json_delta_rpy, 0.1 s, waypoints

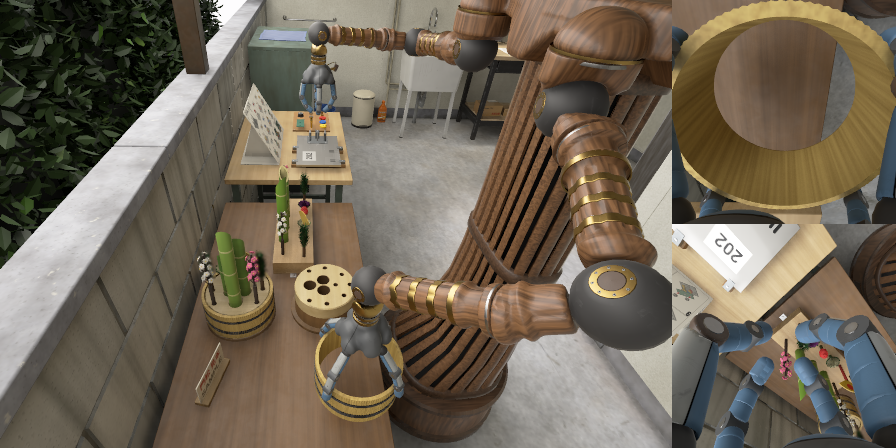R 534 -599 436, 0 0 -100, 0 100 0, 41, tips 0 -30 179, 30 0 179, 0 30 179, -30 0 179. L 487 404 160, 1 0 -100, -72 -69 0, 195, tips 0 118 173, 118 0 173, 0 -119 172, -120 0 171. Base. Camera 633 910 1004, -11 -78 -62, -99 10 5

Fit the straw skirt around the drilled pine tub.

{"right": {"position": {"x": 0.4, "y": -0.8, "z": -0.4}, "rotation": {"roll": 0.0, "pitch": -0.1, "yaw": 0.0}, "thumb": {"thumb_x": 0.0, "thumb_y": 0.4, "thumb_z": 0.3}, "index": {"index_x": 0.4, "index_y": 0.0, "index_z": 0.2}, "middle": {"middle_x": 0.0, "middle_y": 0.4, "middle_z": 0.2}, "ring": {"ring_x": -0.4, "ring_y": 0.0, "ring_z": 0.2}}, "left": {"position": {"x": 6.6, "y": -36.5, "z": 31.7}, "rotation": {"roll": -0.2, "pitch": 0.2, "yaw": -0.2}, "thumb": {"thumb_x": 0.0, "thumb_y": -10.0, "thumb_z": 3.9}, "index": {"index_x": -18.1, "index_y": -0.3, "index_z": 6.9}, "middle": {"middle_x": 0.0, "middle_y": 15.8, "middle_z": 6.1}, "ring": {"ring_x": 17.0, "ring_y": -0.1, "ring_z": 6.8}}, "base": {"forward": -0.3, "left": -0.4, "turn_left": 0.0}}
